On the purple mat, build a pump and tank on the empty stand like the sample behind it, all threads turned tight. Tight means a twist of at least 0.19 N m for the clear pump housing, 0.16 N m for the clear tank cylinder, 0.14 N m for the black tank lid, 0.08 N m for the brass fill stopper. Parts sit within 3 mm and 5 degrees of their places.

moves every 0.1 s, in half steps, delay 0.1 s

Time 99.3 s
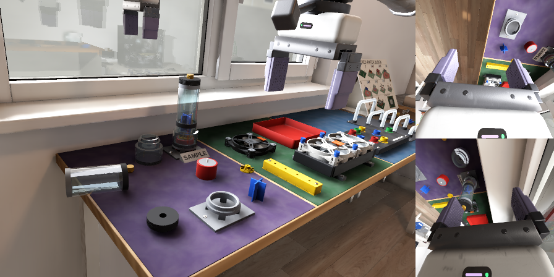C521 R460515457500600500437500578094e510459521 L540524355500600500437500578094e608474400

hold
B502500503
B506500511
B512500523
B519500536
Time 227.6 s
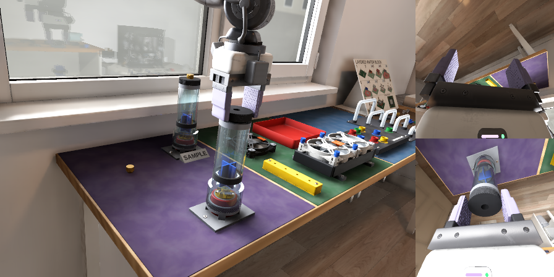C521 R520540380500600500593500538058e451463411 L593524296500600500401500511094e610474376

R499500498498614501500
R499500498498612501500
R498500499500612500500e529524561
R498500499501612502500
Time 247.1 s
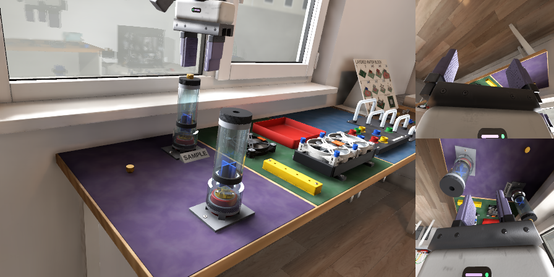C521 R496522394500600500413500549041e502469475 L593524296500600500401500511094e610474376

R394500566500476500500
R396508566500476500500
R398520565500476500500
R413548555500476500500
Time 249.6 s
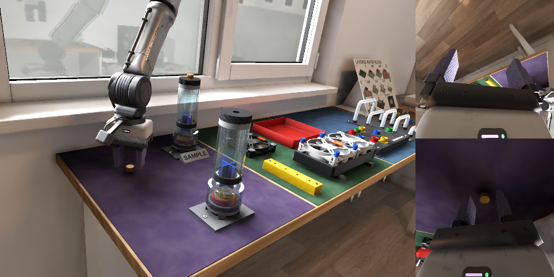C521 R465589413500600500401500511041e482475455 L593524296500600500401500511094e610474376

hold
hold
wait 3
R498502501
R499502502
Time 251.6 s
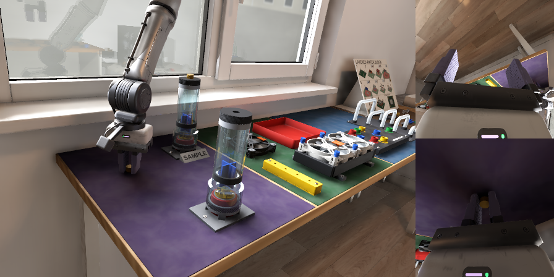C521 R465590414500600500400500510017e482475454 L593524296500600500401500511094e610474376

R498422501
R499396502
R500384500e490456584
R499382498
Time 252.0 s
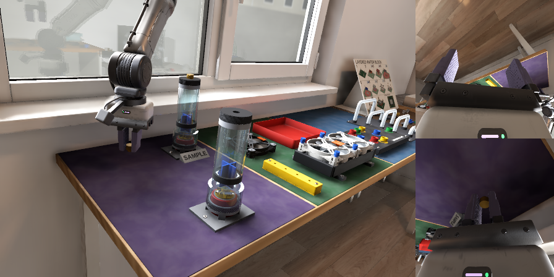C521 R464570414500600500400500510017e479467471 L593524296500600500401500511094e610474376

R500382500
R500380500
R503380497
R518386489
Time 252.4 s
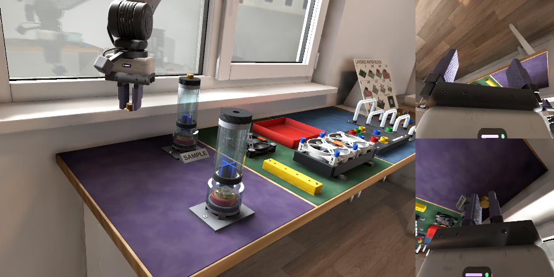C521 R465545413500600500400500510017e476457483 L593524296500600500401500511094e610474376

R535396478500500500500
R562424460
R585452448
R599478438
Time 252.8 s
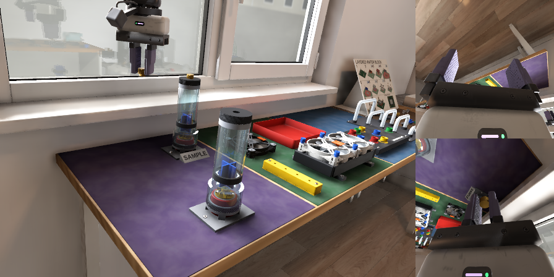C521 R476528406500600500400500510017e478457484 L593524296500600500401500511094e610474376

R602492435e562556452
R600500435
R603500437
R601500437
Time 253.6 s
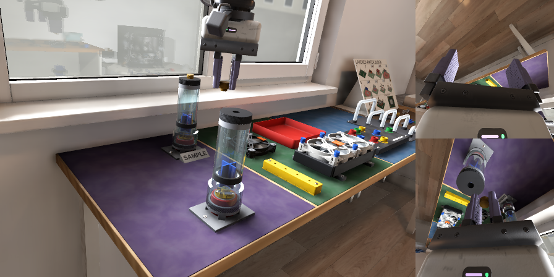C521 R517529381500600500400500510017e503476461 L593524296500600500401500511094e610474376

R520536488
R502522499
hold
R500500500
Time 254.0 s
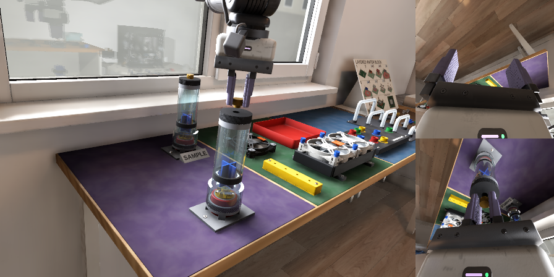C521 R520534379500600500400500510017e505477459 L593524296500600500401500511094e610474376

hold
R501502502
R500508500
R499514498
R499512498
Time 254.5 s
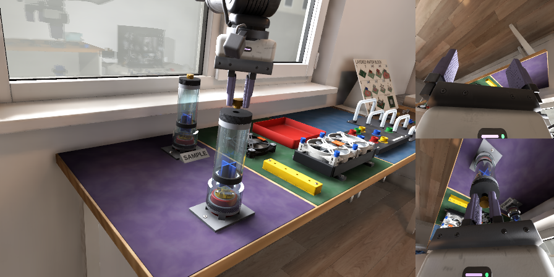C521 R520535379500600500400500510017e505477459 L593524296500600500401500511094e610474376

R499508498
R500504500
hold
hold
R500500500
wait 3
R500500500500500500513
hold
hold
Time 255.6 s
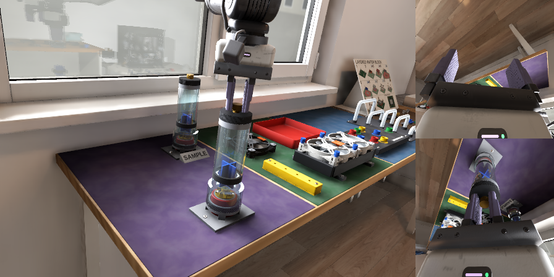C521 R520536379500600500400500510017e505477458 L593524296500600500401500511094e610474376

hold
hold
hold
R500500500500492500500
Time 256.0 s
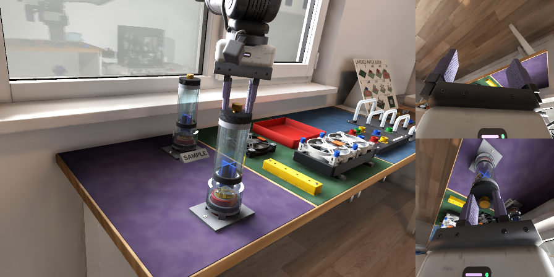C521 R520536379500600500400500510030e505477458 L593524296500600500401500511094e610474376

R500500500500454500500
R498500499500414500500
R496500499500394500500
R498500501500388500500
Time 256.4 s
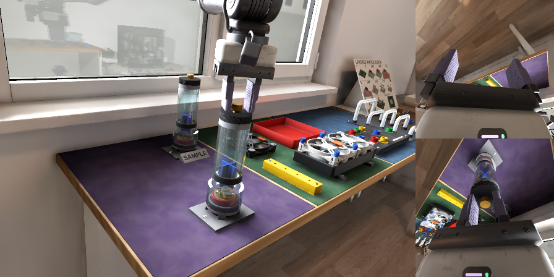C521 R519536379499600500405500469030e490477454 L593524296500600500401500511094e610474376

R501500502500388500500
R500500500499388498500
R500500500499388498500
R500500500500388500500
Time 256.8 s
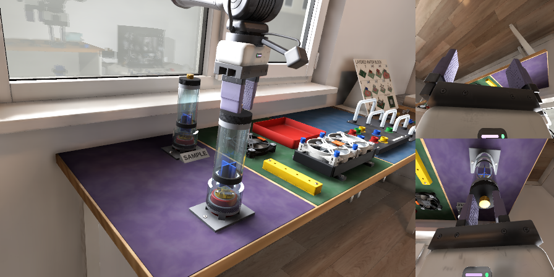C521 R520536379500600499458499409030e471474443 L593524296500600500401500511094e610474376

R500500500500390500500
R502500499502390499500e449480441
R500500500502388499500
R502500499500388500500
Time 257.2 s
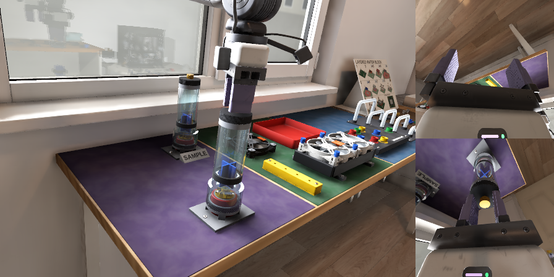C521 R520536379500600500537500407030e460469431 L593524296500600500401500511094e610473376

R499500498500388500500
R500500500502388499500
R498500501502388499500e473478447
R500498500499388498500
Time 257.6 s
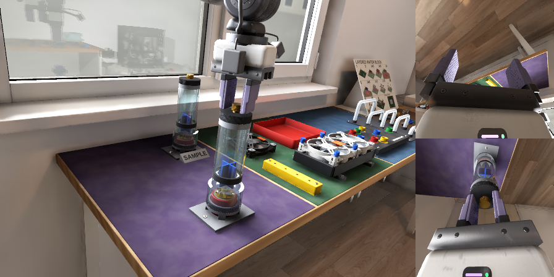C521 R520537379500600500593500464030e453465418 L593524296500600500401500511094e610473376

R500498500499388498500
R501500498500388500500
R500500500500388500500
R501500502500396500470
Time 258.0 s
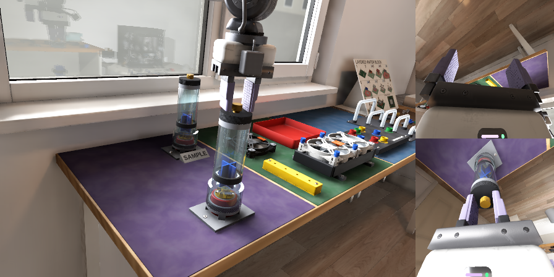C521 R520537379500600500590500544030e449460406 L593524296500600500401500511094e610474376

R498500501500434500500
R502500499502476499500
hold
R500500500500500500500
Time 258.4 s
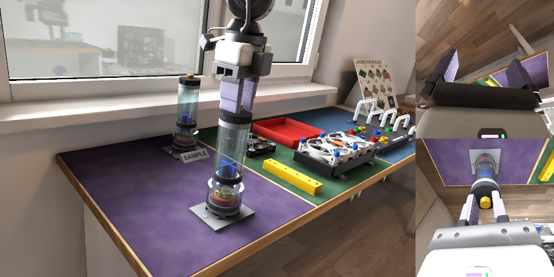C521 R520537379500600500566500575020e448458402 L593524296500600500401500511094e610474376

hold
R500500500500508500500
R500500500500546500500e505512528
R500500500500586500500
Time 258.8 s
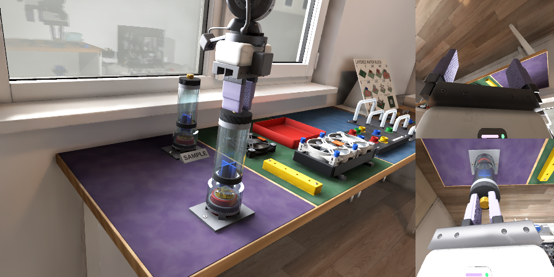C521 R520537379500600501570499572017e448458404 L593524296500600500401500511094e610473376

R500500500498608501500
R499500498500612500500
R499500498500612500500
R499500498501612502500e522526558
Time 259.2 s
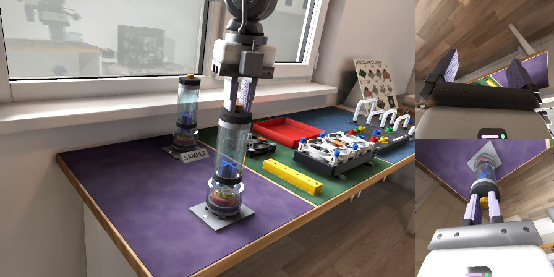C521 R520537379501600500600499502017e451463415 L593524296500600500401500511094e610473376

R499500498501612502500
R498500499500612500500
R498500499500610500500
R498500499501610502500e542524561
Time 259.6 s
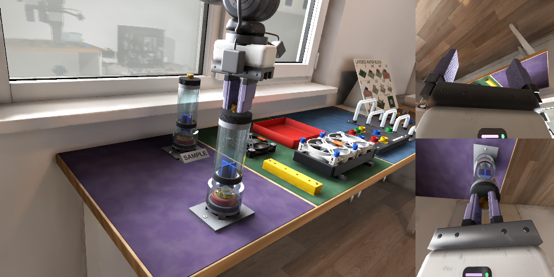C521 R520537379501600500570499429017e457468427 L594524296500600500401500511094e610473376

R498500499501612502500
R498500499501612502500
R498500499501612502500
R498500501501612502500
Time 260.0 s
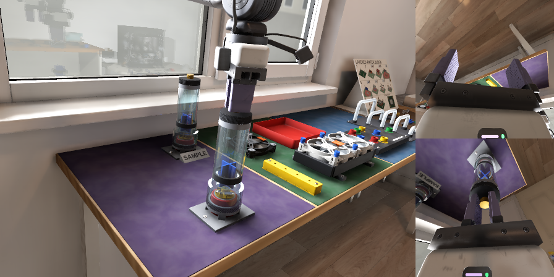C521 R520537379500600500496500400017e468473440 L594524296500600500401500511094e610473376

R498500501500612500500
R498500501500612500500e584516558
R498500501501610502500
R498500501501610502500
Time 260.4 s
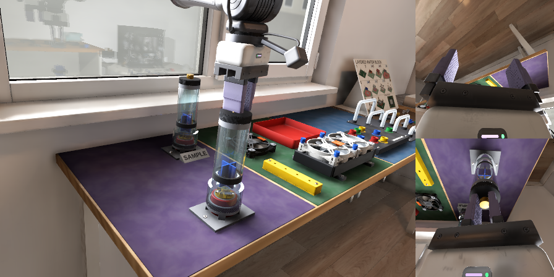C521 R520537379500600500424500434017e485476452 L594524296500600500401500511094e610473376

R498500501500612500500
R498500501500612500500
R498500501500610500500
R498500501500610500500
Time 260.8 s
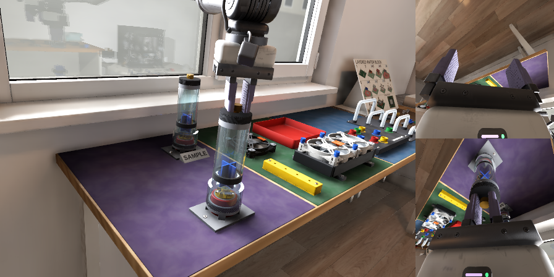C521 R520537379500600500400500510017e507477459 L594524296500600500401500511094e610473376

R500500500500612500500
R501500502500604500500e599488498
R501500502500566500500
R501500502500526500500
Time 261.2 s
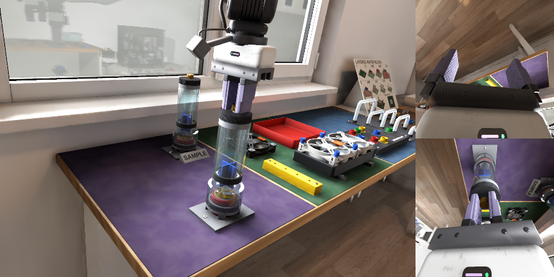C521 R520537379500600500435500576017e526475459 L593524296500600500401500511094e610474376

hold
hold
R500500500500496500513
hold
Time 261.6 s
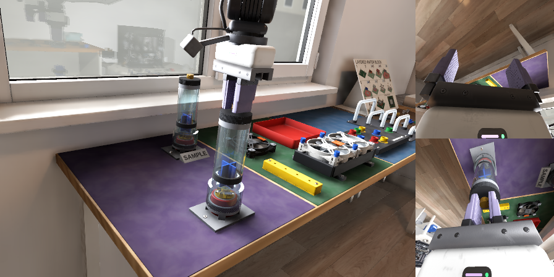C521 R520537379500600500439500579017e527474459 L593524296500600500401500511094e610474376

hold
hold
R500500500500498500500
hold
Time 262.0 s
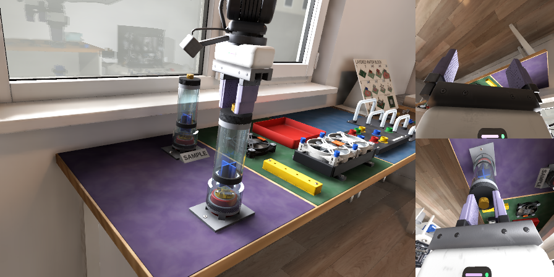C521 R519537379500600500438500579030e527475459 L593524296500600500401500511094e610474376

R502498499500492500500
R501498498500450500500e443508503
R501500498500406500500
R496500499500384500500
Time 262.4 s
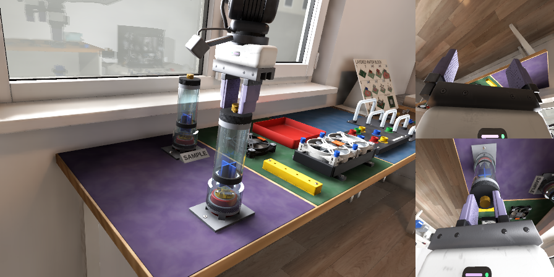C521 R520537379499600500416499554030e516476460 L593524296500600500401500511094e611473376

R500500500499380498500
R500500500500378500500
R500500500500380500500
R500500500502380499500
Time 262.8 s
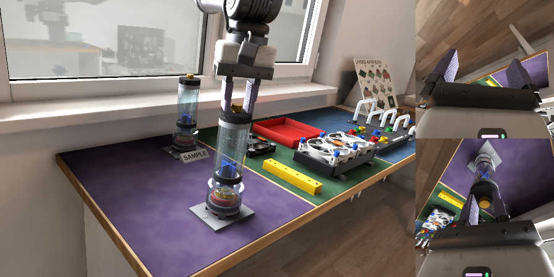C521 R520537379499600499405499469030e491477455 L593524296500600500401500511094e610473376

R500500500502380499500
R500500500499380498500
R500500500499380498500
R500500500500380500500
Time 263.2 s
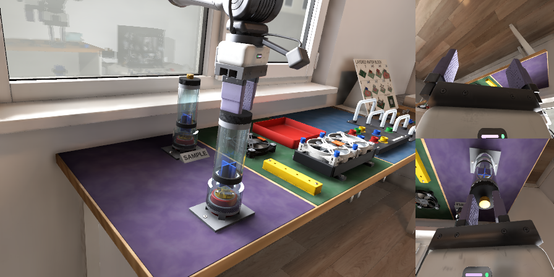C521 R520537379500600499463499407030e471474443 L593524296500600500401500511094e610473376

R499500498500380500500
R500500500502380499500
R500500500502380499500e454478438
R502500499500380500500
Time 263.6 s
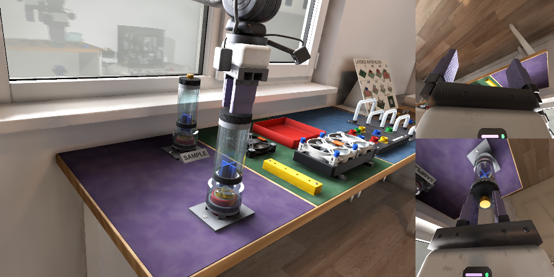C521 R519537379500600500548500412030e458469429 L593524296500600500401500511094e610473376

R502500499499382498500
R499498498502382499500
R499498498502380499500
R500500500500380500500
